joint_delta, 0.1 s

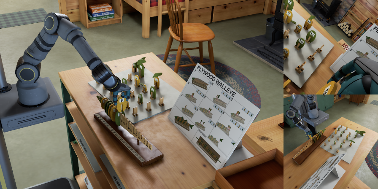R joints 17 31 -50 99 67 70 -97, 386 -295 174, -2 12 -99, 99 13 0, 29, tips 13 10 105, 13 65 105, 6 38 53. Torso joints 581. Base. Camera -118 -1549 1059, 36 76 -53, 90 -43 0

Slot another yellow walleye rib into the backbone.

R504506505498503502492485t501521497i502481496m500500500
